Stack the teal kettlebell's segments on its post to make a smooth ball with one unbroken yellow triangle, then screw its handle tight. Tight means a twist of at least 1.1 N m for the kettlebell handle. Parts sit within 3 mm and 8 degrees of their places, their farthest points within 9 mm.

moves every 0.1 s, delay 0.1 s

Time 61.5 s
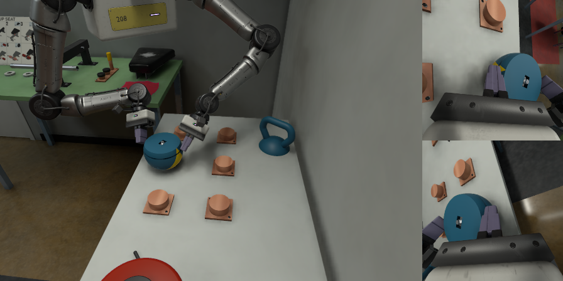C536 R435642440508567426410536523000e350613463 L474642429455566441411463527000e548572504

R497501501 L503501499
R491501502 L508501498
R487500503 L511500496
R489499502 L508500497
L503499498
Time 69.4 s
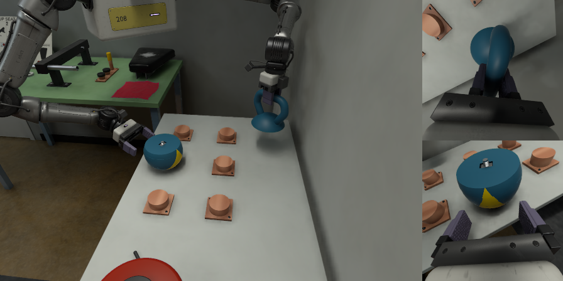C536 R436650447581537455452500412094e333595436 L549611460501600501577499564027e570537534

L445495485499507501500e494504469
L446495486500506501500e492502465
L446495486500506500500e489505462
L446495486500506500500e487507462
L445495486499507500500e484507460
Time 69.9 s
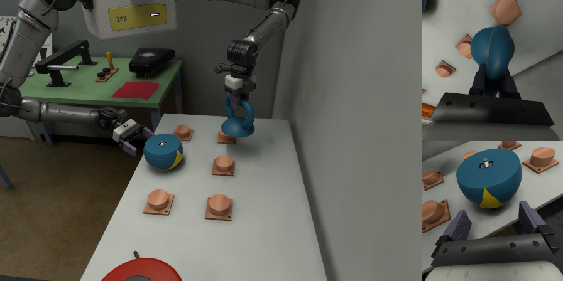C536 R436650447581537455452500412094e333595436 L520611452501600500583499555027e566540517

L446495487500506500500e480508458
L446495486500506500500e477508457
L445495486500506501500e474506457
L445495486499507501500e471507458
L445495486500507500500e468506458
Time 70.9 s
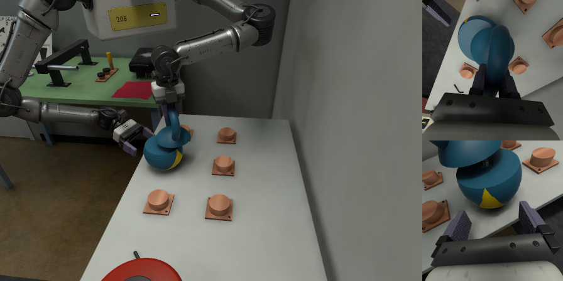C536 R436650447581537455452500412094e333595436 L462612439500600500594500535027e536550475

L483495495e485500489
L494494497e494500496
L499494499e498498498
Le499495498
hold
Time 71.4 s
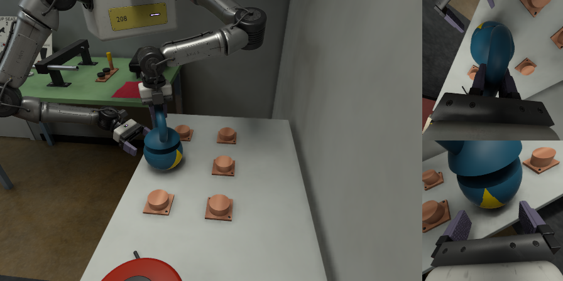C536 R436650447581537455452500412094e333595436 L455612437500600500594500533027e529551470

hold
L501495499
hold
hold
hold
L501494498
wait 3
L500496499
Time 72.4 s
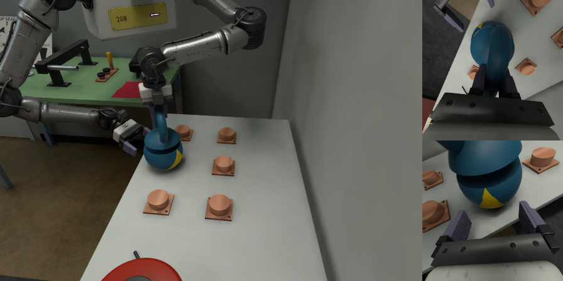C536 R436650447581537455452500412094e333595436 L455612437500600500594500533027e529551469

L500498499
L500501499
L500502499
L500502499
L500501499
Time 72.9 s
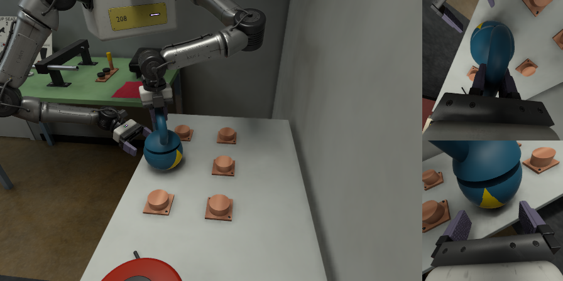C536 R436650447581537455452500412094e333595436 L455615437500600500594500533027e528552470

L500500499
L500499499500502500500
L501499499500510500500
L501499499500521500500e499494497
L501499499500534500500e500489496
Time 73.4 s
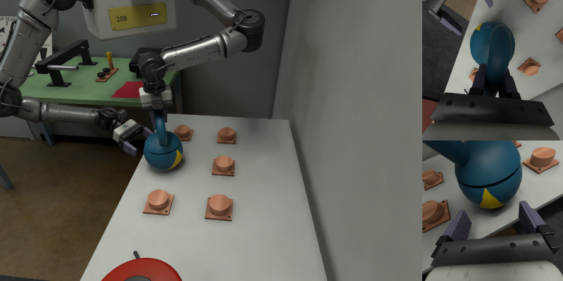C536 R436650447581537455452500412094e333595436 L455616437500600500597500524027e528553470

L501499499500544500500
L501499499500549500500e497486494
L501499499500550500500e497485494
L501499499500549500500
L500499499500550500500e496486494
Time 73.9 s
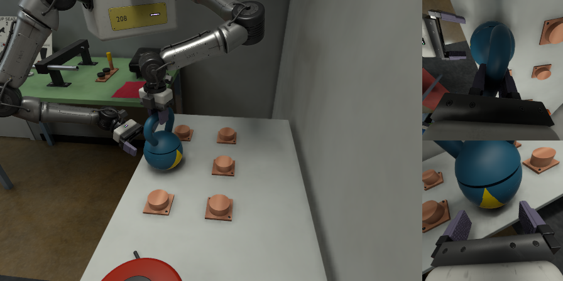C536 R436650447581537455452500412094e333595436 L455616437500600500585500447027e527547467

L500498499500550500500
L500498499500550500500e496488495
L500498499500550500500e495489495
L500498499500549500500e495488495
L500498499500549500500e495488495
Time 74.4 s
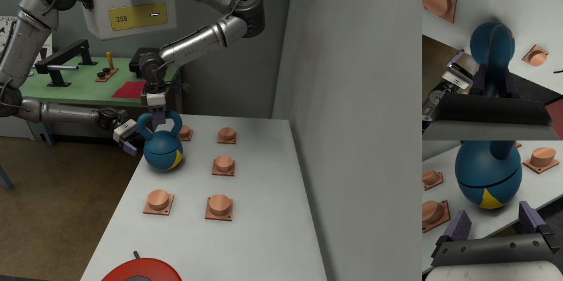C536 R436650447581537455452500412094e333595436 L455616436500600500511500401027e526541465

L500498500500547500500e494489495
L500498500500535500500
L500498500500523500500
L500498500500511500500e497497498
hold
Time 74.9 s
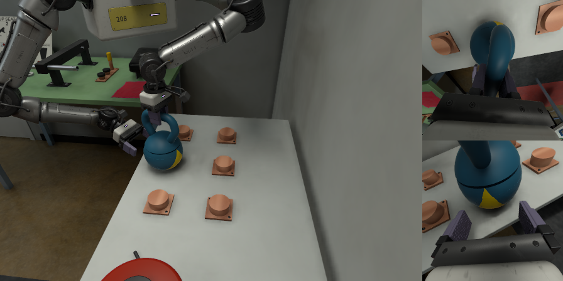C536 R436650447581537455452500412094e333595436 L455616436500600500450500414027e525536463

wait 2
L500502500500501500511
L500498500
L500488500
L501477500500500500503e503481500
L507472501
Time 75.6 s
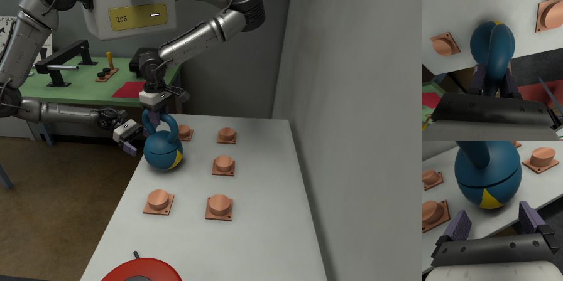C536 R436650447581537455452500412094e333595436 L455615436500600500448500414035e525535463

L514475502500500500478
L521485504
L526495504500500500471
L528500505
L527503504500500500483
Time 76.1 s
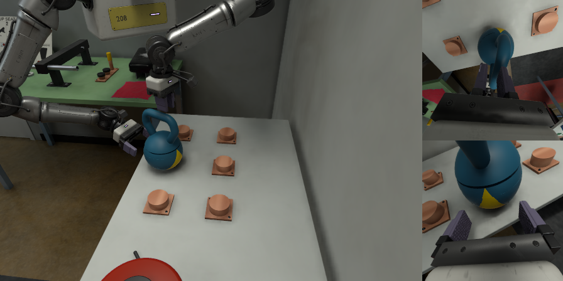C536 R436650447581537455452500412094e333595436 L465605438500600500448500414012e535526469

L518517503
L509531501
L502533501
L500525500
L500514500
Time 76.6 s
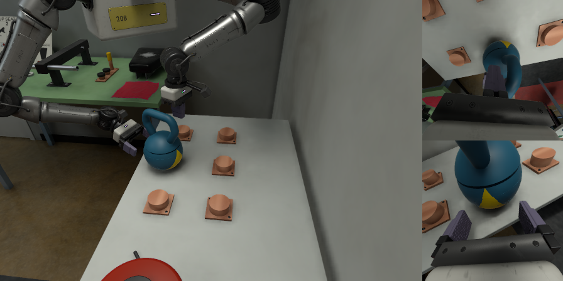C536 R436650447581537455452500412094e333595436 L471615439499600500448500414000e537533472

hold
hold
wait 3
L500500501
hold
hold
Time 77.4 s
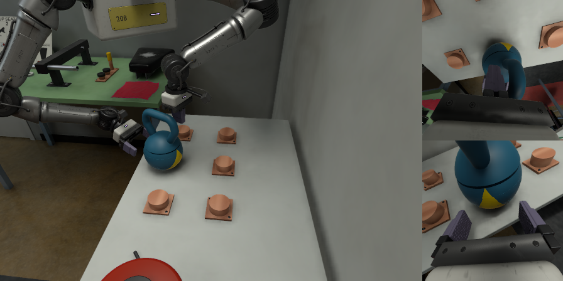C536 R436650447581537455452500412094e333595436 L471618439500600500448500414000e537535472

hold
L499500491500494500500
L496500481500489500500e490500492
L487500468500487500500
L476499460500487500500
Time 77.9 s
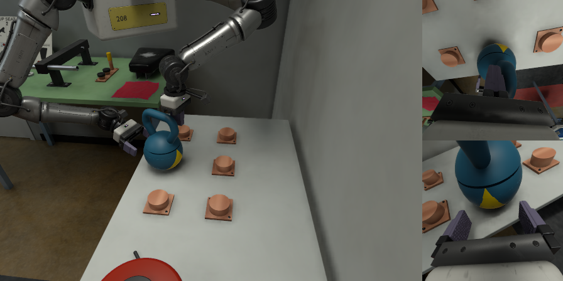C536 R436650447581537455452500412094e333595436 L470618432500600500459500409000e533536469

L461499463500486500500
L451499477500486500500
L449501500500487500500e464506482
L451501518499487500500
L462501533500487500500
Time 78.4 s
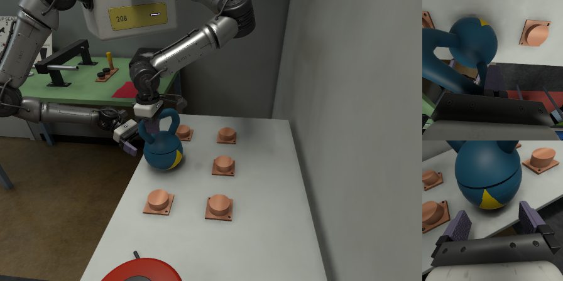C536 R436650447581537455452500412094e333595436 L450618424500600500480500402000e517540460

L475500543500486500500
L495501548500486500500
L510501550501487501500
L527501541501487500500
L540501528500487500500e538495520
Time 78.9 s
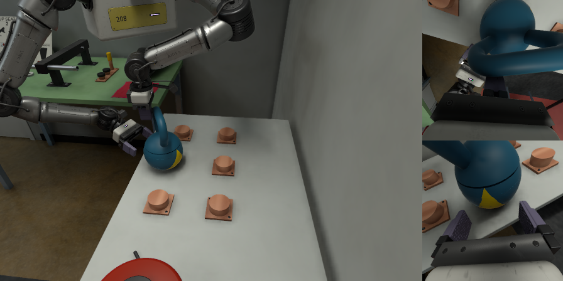C536 R436650447581537455452500412094e333595436 L444618446499600500504500400000e517542460

L547501510500487500500
L550500495500486500500
L543500478500486500500
L533500464500487500500
L517501454500487499500
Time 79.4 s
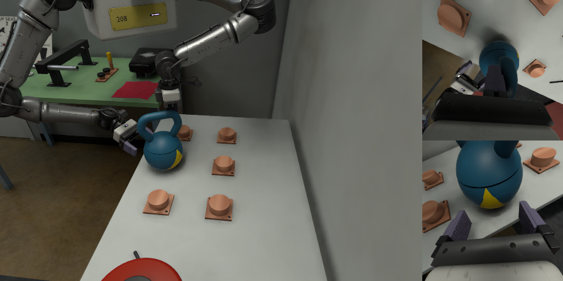C536 R436650447581537455452500412094e333595436 L466619445499600500528500404000e535539471

L503500448500486499500
L483500453500487500500e470504479
L468500463500487500500
L456500478499487500500
L450500493499486500500
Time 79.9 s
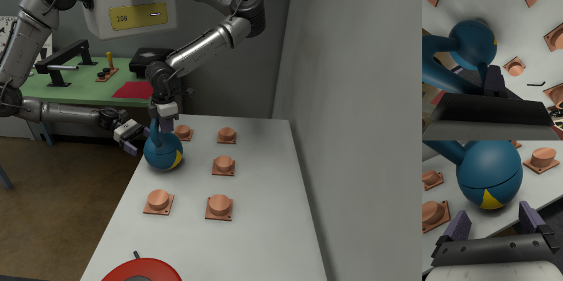C536 R436650447581537455452500412094e333595436 L459619423500600500552500415000e523542463

L452500512500487500500
L459501528500487500500
L472501541500487501500e494504498
L485501549500487501500
L507501548500487500500
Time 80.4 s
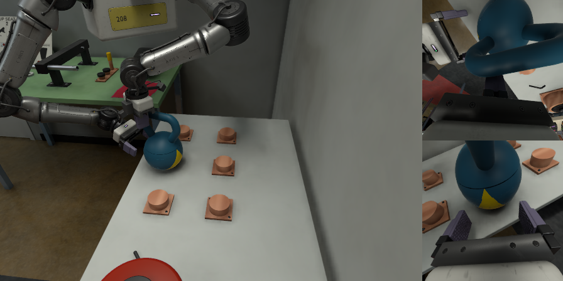C536 R436650447581537455452500412094e333595436 L441619434500600500569500428000e514545459

L523500543500487500500
L537501533501486500500
L546501519501486500500
L549501498500487500500e538491524
L546500481500487500500
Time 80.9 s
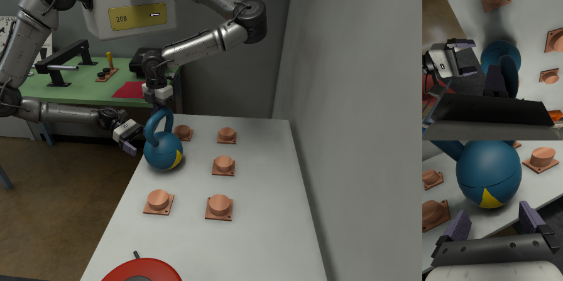C536 R436650447581537455452500412094e333595436 L456619450499600500585500447000e529546468

L537500465500486499500
L524500456500486499500
L505500454500487500500
L491500457500487500500
L483499467500487500500
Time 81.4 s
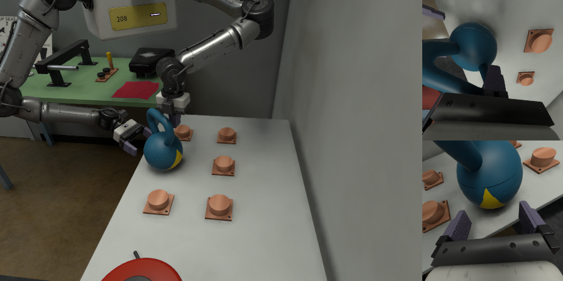C536 R436650447581537455452500412094e333595436 L468619432500600500595500468000e535544472

L480499478499486500500
L483501489499487500500e484503490
L487499494500488500510
L495489499500492500507
L501478503500497500512
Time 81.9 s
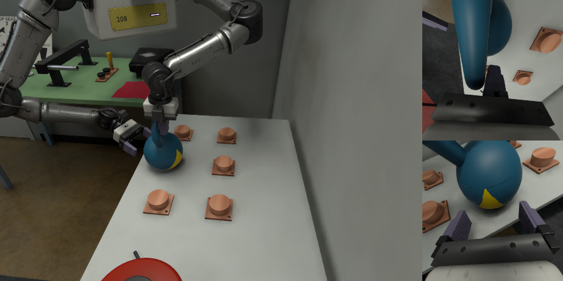C536 R436650447581537455452500412094e333595436 L461619424500600501600500491000e526546466

L505468507
L504466511500500500519
L498477514
L491491516500500500534e502492500
L487499518
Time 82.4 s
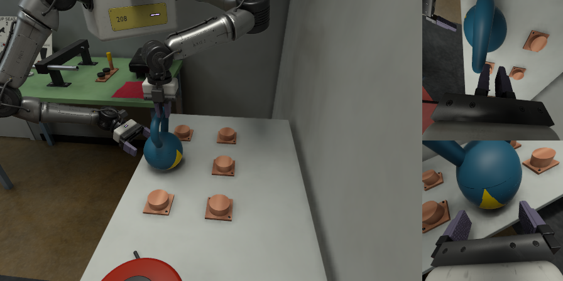C536 R436650447581537455452500412094e333595436 L460605430500600500600500492024e530538467

L486500517500500500524
L489501515
L492500511
L495500506
L498500502
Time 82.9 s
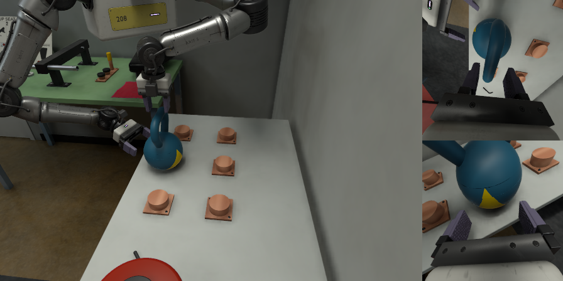C536 R436650447581537455452500412094e333595436 L455605436500600500600500493048e529538466

hold
hold
hold
R505500497 L500508500500502500500
R510500493 L500516500500503500496
R513500492 L500522501
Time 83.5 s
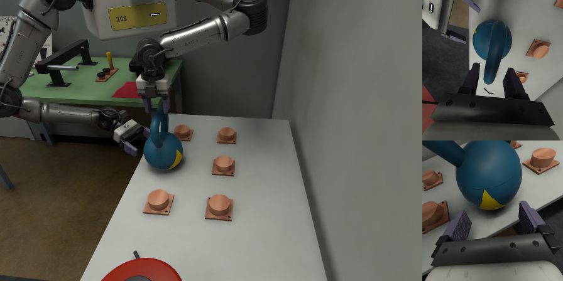C536 R437650446581537455452500412094e333595436 L455607436500600500600500491048e528539466

R512500493 L500524500500501500494
R509500495 L500521500
R506500497 L500514500
L500507500
hold
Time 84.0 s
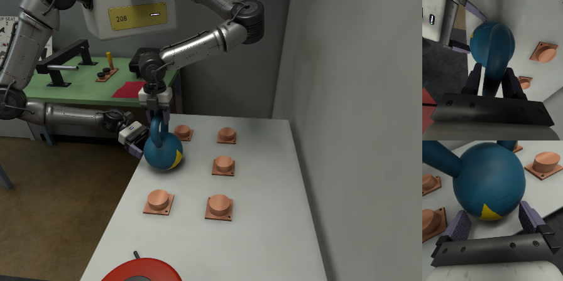C536 R442650443581537455452500412094e337597435 L455617437500600500599500489042e527546467

R500500500
L500500500500500500460
L500500500500500500460
L500500500500500500467
hold
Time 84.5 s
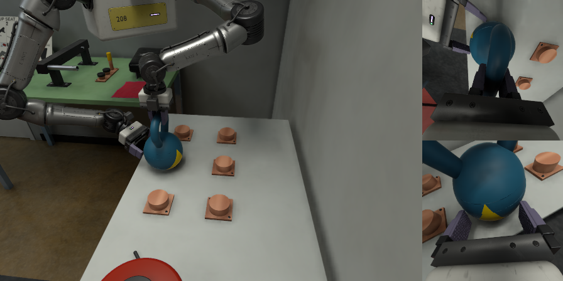C536 R442650443581537455452500412094e337597435 L455617436500600500599500489027e527546467

hold
R502501498 L499504500
R505503497 L498509501
R507503496 L497514502e496506499
R510503494 L496518502500502500500
L496519502500510500500
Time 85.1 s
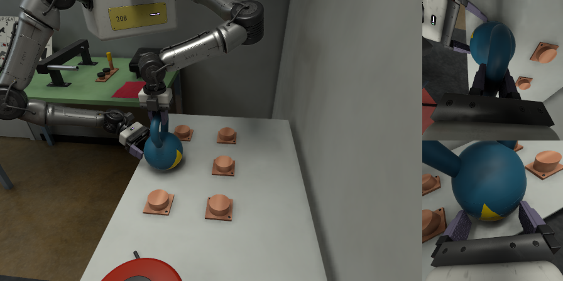C536 R443651443581537455452500413094e338598435 L455617436501600500599499489027e526546466

L496518502500522501500
L496518503501536501500
L496517503501546501500e493498495
L496517503501551500500e490496493
L496517503501553500500e489498493
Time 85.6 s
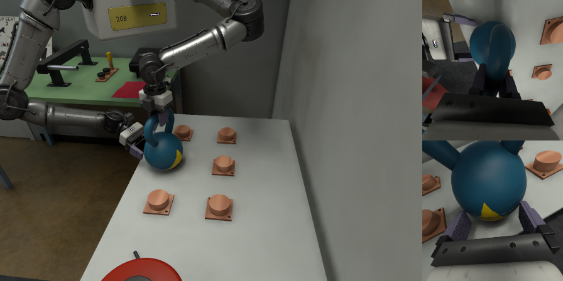C536 R443651443581537455451500413094e338598436 L455618436500600499584499446027e526542465

L496516503501553500500e491497494
L496516503501553500500
L496516503501552500500
L496516503501550500500
L496516503501539499500
